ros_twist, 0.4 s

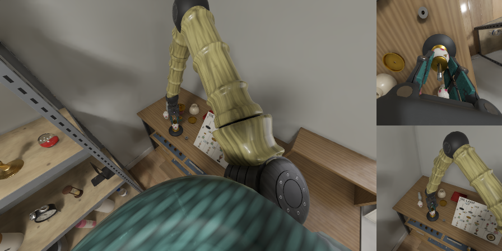R 712 -390 132, 0 0 -100, 49 87 0, 34. Base. Head -39 50. Camera 112 -49 878, 50 -40 -76, -62 -78 0

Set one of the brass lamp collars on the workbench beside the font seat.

twist: {linear: {x: 0.000, y: 0.000, z: 0.117}, angular: {x: 0.00, y: -0.01, z: 0.00}}
gripper: {position: 0.029}
cmd_vel: {linear: {x: 0.000, y: 0.000}, angular: {z: 0.000}}
head: {pan: 0.00, tilt: 0.00}
